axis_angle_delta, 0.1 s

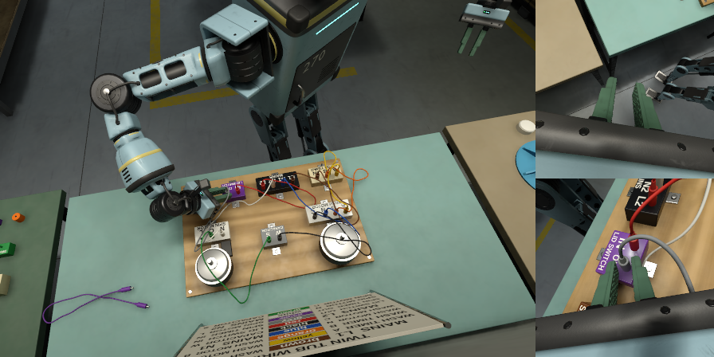R 121 -472 48, 6 76 -65, 100 -7 1, 19. L 378 343 230, 21 -53 -82, -93 -36 -1, 23. Base. Camera 546 -642 916, -37 30 -88, 70 71 -5

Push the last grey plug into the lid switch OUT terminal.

right position: -0.1 -0.9 0.9; rotation: -0.34 -0.49 -0.80 0.1; gripper: 1.9
left position: 0.0 0.0 0.0
